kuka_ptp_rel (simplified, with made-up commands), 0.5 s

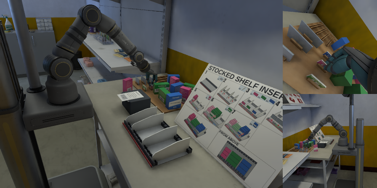R joints -17 32 -11 105 6 6 3, 565 63 42, 0 0 -100, 100 0 0, 0, tips 13 32 104, 18 44 105, 4 45 105. Torso joints 531. Base. Camera 45 -867 495, 40 81 -44, 90 -43 3

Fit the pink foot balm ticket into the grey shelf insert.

PTP_REL {A1 8.21, A2 -12.98, A3 5.43, A4 6.37, A5 1.73, A6 8.44, A7 -5.88}
GRIP(0.0)
